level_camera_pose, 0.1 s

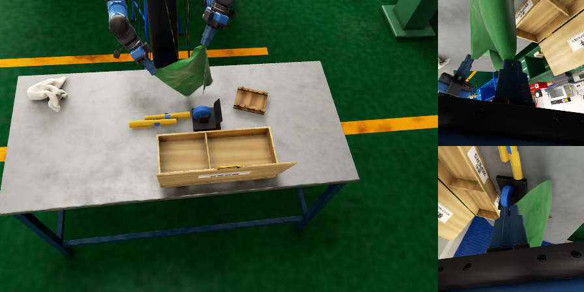R -180 1221 1010, 54 78 -31, -10 43 90, 2. L 29 1087 1056, -35 76 -54, 54 -31 -78, 2. Base. Camera 2312, 7 88 48, 100 -8 0
R455805502554578469490543590002 L507772514465576446554469422002 B500500500

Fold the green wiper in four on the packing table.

R452802502545581463490546588000 L508775514473580446548463421000
